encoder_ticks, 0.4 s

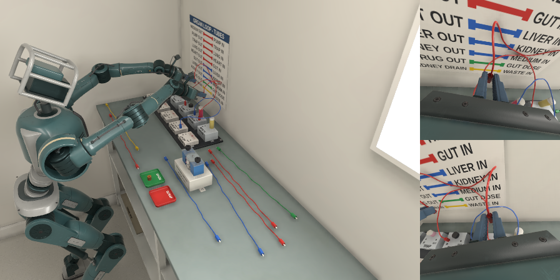R joints 111 -5 -114 44 -106 39 57, 753 45 224, 88 18 -44, 20 -98 0, 13. L joints 109 28 -110 51 -90 30 21, 790 240 222, 88 -15 -44, -17 -98 0, 13. Torso joints 287. Base. Camera 62 -1352 973, 39 74 -55, 89 -46 2
3307,1996,750,2548,836,2495,2697,13,3284,2370,801,2630,1028,2394,2288,13,287,0,0,2048

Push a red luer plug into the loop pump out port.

3305,1991,751,2540,840,2497,2691,0,3282,2373,803,2630,1032,2395,2283,0,287,1,4,2063
